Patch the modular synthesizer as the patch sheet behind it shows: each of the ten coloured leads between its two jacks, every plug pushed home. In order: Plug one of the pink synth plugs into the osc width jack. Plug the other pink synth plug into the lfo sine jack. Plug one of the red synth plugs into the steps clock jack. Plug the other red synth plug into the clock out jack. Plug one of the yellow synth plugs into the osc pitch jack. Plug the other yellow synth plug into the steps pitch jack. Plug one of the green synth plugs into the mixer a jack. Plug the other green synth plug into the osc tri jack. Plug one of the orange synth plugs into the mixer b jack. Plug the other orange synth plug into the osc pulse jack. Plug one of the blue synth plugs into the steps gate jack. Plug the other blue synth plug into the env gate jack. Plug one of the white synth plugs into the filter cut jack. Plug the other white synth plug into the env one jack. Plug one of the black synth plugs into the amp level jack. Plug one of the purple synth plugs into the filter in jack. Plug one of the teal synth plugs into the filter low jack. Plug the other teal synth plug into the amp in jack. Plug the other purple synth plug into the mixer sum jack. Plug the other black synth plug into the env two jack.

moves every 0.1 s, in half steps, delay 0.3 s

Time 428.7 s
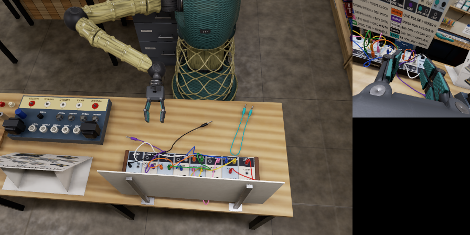C562 R458784400494535406400500506056e361741516

R624504581540510497500
R629504571540510495500
R634504556542510493503e616452415
R637504530542510493503e620468415
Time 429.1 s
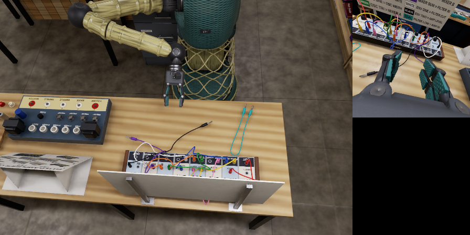C562 R481784420490560420401500512056e373727506

R637504510544510493503e624482417
R636504498543510491500e623496423
R636502492541510489500e619506429
R636506490541508489500e617522431
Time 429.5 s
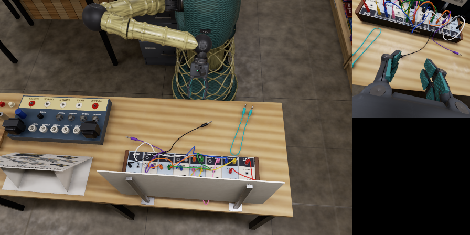C562 R509785430488581442402499520060e397715489

R636516492541508487500e615538433
R634536490539510487500e612552438
R626554491537510487503e608566442
R608572492531508488500
